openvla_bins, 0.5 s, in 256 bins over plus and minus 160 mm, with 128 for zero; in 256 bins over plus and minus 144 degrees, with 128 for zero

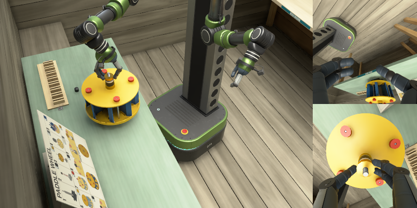R -210 -125 1521, 1 70 71, -100 -5 6, 35, tips 0 -26 145, 12 25 147, -12 27 147. L 342 -98 1537, -32 58 75, -34 67 -66, 45, tips 0 32 129, 12 -30 130, -12 -31 131. Base. Camera 1230, -1 -70 -71

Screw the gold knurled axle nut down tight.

127 128 128 129 166 166 35 128 135 125 128 123 126 128 122 126 128 128 128 128 128 128 92 128 128 128 128 128 128 128 128 128 128 128 128
